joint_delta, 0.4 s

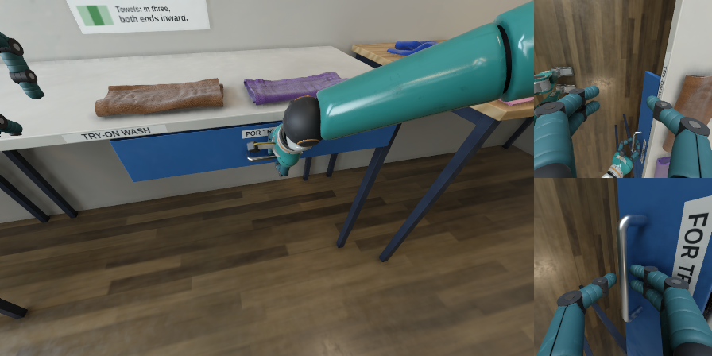R joints 66 31 -87 68 26 -44 84, 617 -130 710, 64 2 -77, 77 2 64, 17, tips 0 -17 146, 12 17 147, -12 17 147. L joints 95 65 -94 97 -87 67 51, 512 246 931, 14 0 -99, 99 0 14, 65, tips 0 42 145, 12 -41 147, -12 -41 146. Torso joints 486. Base. Head -12 43. Camera 189 -17 1048, 72 -15 -68, -20 -98 0

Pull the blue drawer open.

R500500500500500500500484t500509500i500493500m500491500 L500500500500500500500501t500501500i500500500m500500500 B500500500
